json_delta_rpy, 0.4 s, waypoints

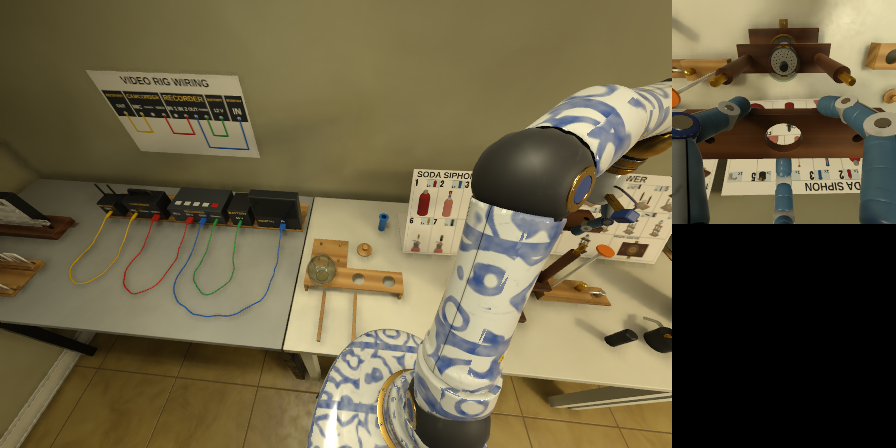R 418 -280 1181, 1 0 -100, 51 86 0, 74, tips 0 -44 146, 38 22 146, -41 24 147. Base. Camera 16 158 1601, 63 6 -77, 10 -100 0

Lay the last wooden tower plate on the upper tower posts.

{"arm": {"position": {"x": -33.7, "y": -0.3, "z": -9.7}, "rotation": {"roll": 0.1, "pitch": -0.8, "yaw": 0.0}, "grip": 0.42, "thumb": {"thumb_x": 0.0, "thumb_y": 2.9, "thumb_z": -0.4}, "index": {"index_x": -5.6, "index_y": 0.5, "index_z": -0.7}, "middle": {"middle_x": 10.1, "middle_y": -5.3, "middle_z": -0.9}}, "base": {"forward": 0.0, "left": 0.1, "turn_left": 0.0}}
